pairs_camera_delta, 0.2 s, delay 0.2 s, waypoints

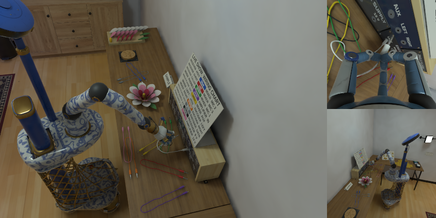R 46 193 1565, 62 44 64, 52 38 -77, 1, tips 0 -9 133, 6 2 129, -3 9 133. Base. Camera 1430, 5 -67 -74

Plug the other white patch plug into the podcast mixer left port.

position x=+26 y=+7 z=+17 rotation rx=+0.1 ry=+0.2 rz=+0.1 grip=-1 thumb thumb_x=+0 thumb_y=+10 thumb_z=-7 index index_x=-8 index_y=-3 index_z=-5 middle middle_x=+10 middle_y=-12 middle_z=-11 | base forward=+0 left=+0 turn_left=+0.0
